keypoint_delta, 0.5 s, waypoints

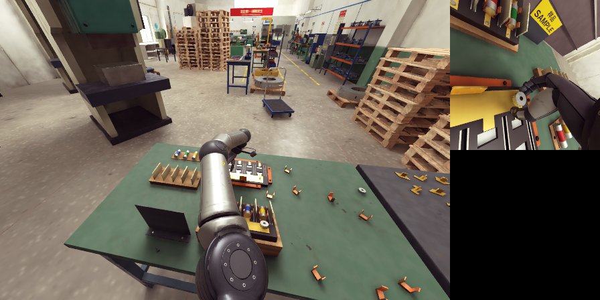R 12 562 538, 0 100 0, -84 0 -54, 35, tips 13 16 104, 20 63 105, 5 63 105, -8 34 55. Base. Head -80 38. Camera 1456, 0 62 79, 100 0 0

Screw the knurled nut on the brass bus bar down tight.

R500501500491499493511499506t500507500i500495500m500495500r500500500 B500500500
